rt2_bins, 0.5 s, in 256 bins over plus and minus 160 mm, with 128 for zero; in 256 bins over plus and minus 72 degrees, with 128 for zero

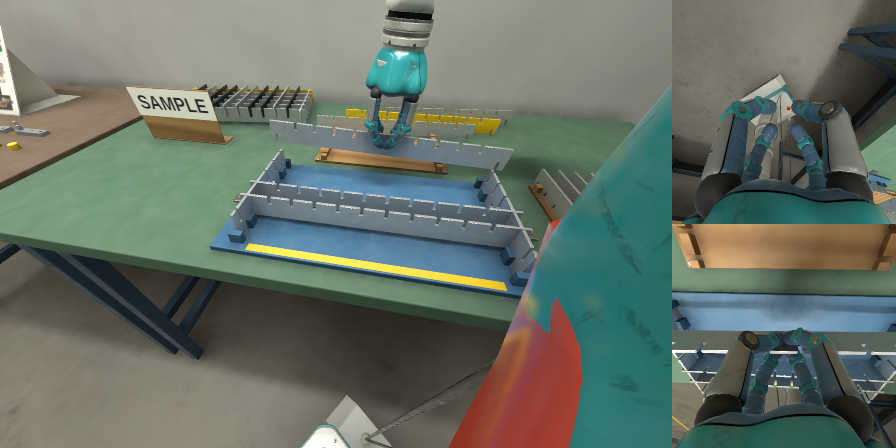R 355 -382 92, 4 4 -100, -99 17 -3, 2, tips 0 -9 122, 9 0 123, 0 7 123, -7 0 122. L 381 373 165, 0 0 -100, 97 24 0, 27, tips 0 20 123, 20 0 123, 0 -20 123, -20 0 123. Base. Head -44 44. Camera 135 -57 270, 52 -50 -69, -70 -72 0

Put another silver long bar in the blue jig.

0 128 130 120 128 128 128 255 128 128 128 128 128 128 128 128 128 128 128 128 128 128 128 128 128 128 199 128 128 128 128 128 128 128 128 128 128 128 128 128 128 128 128 128
